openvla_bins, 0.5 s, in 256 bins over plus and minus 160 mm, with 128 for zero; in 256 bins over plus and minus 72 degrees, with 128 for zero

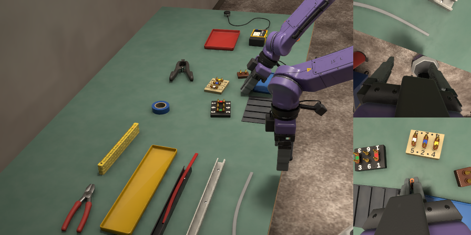R 250 -102 1712, -48 72 49, 3 -55 84, 12. L 275 95 1236, 5 84 55, 13 -55 83, 94. Camera 880, -5 -84 -55

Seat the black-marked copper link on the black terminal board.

128 122 124 128 127 129 26 128 128 128 128 128 128 255
